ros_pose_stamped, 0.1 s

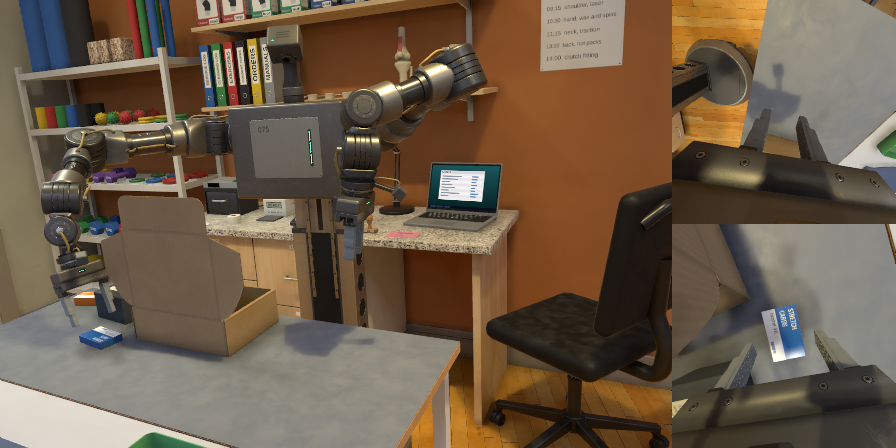R 613 -311 68, 8 30 -95, 96 -26 0, 82. L 502 316 216, 0 -14 -99, 100 0 0, 36. Base. Camera 1526 699 546, -90 -37 -24, -36 93 -7
right_pose: {position: {x: 0.6127, y: -0.3110, z: 0.0678}, orientation: {x: -0.785, y: -0.599, z: -0.125, w: 0.097}}
right_gripper: {position: 0.0817}
left_pose: {position: {x: 0.5022, y: 0.3164, z: 0.2164}, orientation: {x: 0.705, y: 0.706, z: -0.049, w: 0.051}}
left_gripper: {position: 0.0364}
base: {forward: 0.0000, left: 0.0000, turn_left: 0.000}

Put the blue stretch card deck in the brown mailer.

right_pose: {position: {x: 0.6114, y: -0.3107, z: 0.0683}, orientation: {x: -0.786, y: -0.598, z: -0.126, w: 0.095}}
left_pose: {position: {x: 0.5014, y: 0.3172, z: 0.2164}, orientation: {x: 0.706, y: 0.705, z: -0.050, w: 0.051}}
base: {forward: 0.0001, left: 0.0000, turn_left: 0.000}
